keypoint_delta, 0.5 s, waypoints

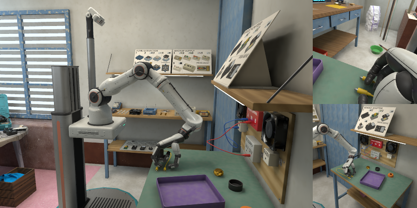R 48 508 991, -10 89 -45, -99 -8 6, 11, tips 24 43 155, 25 90 157, 9 62 105, -14 57 94, -30 55 84. Base. Camera 1297, 0 18 98, 100 -1 0

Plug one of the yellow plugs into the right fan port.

R510504500504500500496500500t500500500i500499500m500500500r500501499l500500500 B500500500
